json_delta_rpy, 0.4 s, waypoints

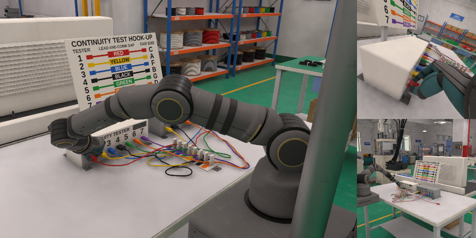R 605 151 38, 44 -11 -89, -5 -99 10, 2, tips 11 30 103, 13 53 106, 6 37 53. Base. Camera -179 617 525, 62 -69 -37, -73 -68 3

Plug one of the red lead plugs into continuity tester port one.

{"arm": {"position": {"x": 8.1, "y": -0.2, "z": -0.8}, "rotation": {"roll": 0.1, "pitch": -0.2, "yaw": 0.3}, "grip": 0.00, "thumb": {"thumb_x": 4.3, "thumb_y": 22.2, "thumb_z": -9.2}, "index": {"index_x": 5.5, "index_y": -30.5, "index_z": -14.6}, "middle": {"middle_x": 0.0, "middle_y": 0.1, "middle_z": 0.0}}, "base": {"forward": 0.1, "left": 0.3, "turn_left": 0.0}}
